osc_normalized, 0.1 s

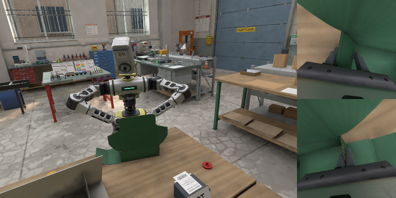R 463 -112 850, 56 1 -83, 2 -100 0, 2. L 450 103 849, 49 0 -87, 1 -100 0, 50. Base. Camera 1390 -75 1541, -93 16 -34, 19 98 -5

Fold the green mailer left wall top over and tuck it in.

[0.000, 0.000, 0.000, 0.000, 0.000, 0.000, 1.00, 0.000, 0.002, -0.002, 0.005, -0.001, 0.003, 0.09, 0.000, 0.000, 0.000]
